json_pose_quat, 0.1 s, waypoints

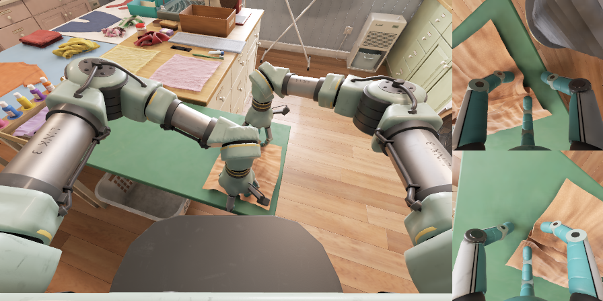R 584 -110 16, 0 0 -100, -95 33 0, 52, tips 0 -34 146, 29 17 147, -29 17 146. L 354 -28 15, 1 0 -100, -95 32 -1, 52, tips 0 34 146, 29 -17 147, -30 -17 146. Base. Head 0 52. Camera 101 -1 553, 62 0 -79, 0 -100 0
{"right": {"position": [0.584, -0.110, 0.016], "rotation": [0.001, 0.580, -0.814, 0.002], "gripper": 0.052, "thumb": [0.000, -0.034, 0.146], "index": [0.029, 0.017, 0.147], "middle": [-0.029, 0.017, 0.146]}, "left": {"position": [0.354, -0.028, 0.015], "rotation": [0.002, -0.581, 0.814, -0.003], "gripper": 0.052, "thumb": [0.000, 0.034, 0.146], "index": [0.029, -0.017, 0.147], "middle": [-0.030, -0.017, 0.146]}, "base": [0.000, 0.000, 0.000], "head": [0.000, 0.900]}

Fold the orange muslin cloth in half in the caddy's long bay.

{"right": {"position": [0.582, -0.109, 0.014], "rotation": [0.002, 0.582, -0.814, 0.000], "gripper": 0.027, "thumb": [0.000, -0.022, 0.146], "index": [0.018, 0.011, 0.147], "middle": [-0.018, 0.010, 0.147]}, "left": {"position": [0.356, -0.029, 0.014], "rotation": [-0.004, -0.581, 0.814, -0.003], "gripper": 0.028, "thumb": [0.000, 0.022, 0.146], "index": [0.018, -0.011, 0.147], "middle": [-0.020, -0.011, 0.146]}, "base": [0.000, -0.001, 0.000], "head": [-0.003, 0.900]}
